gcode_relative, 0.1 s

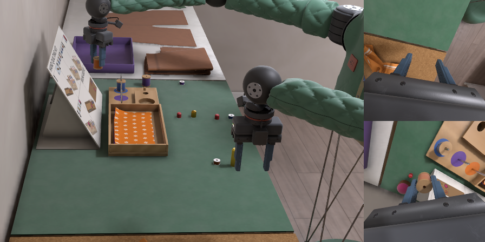R 930 -481 122, 1 0 -100, -59 81 0, 33. L 650 429 183, 0 0 -100, -99 11 0, 59. Camera 1134 1622 891, -22 -88 -43, -97 22 6

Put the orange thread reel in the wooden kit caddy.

T1 G91 G1 X-4.3 Y11.9 Z1.7 A0.3 B0.3 C3.2 S23.3
T2 G91 G1 X-0.1 Y0.3 Z0.0
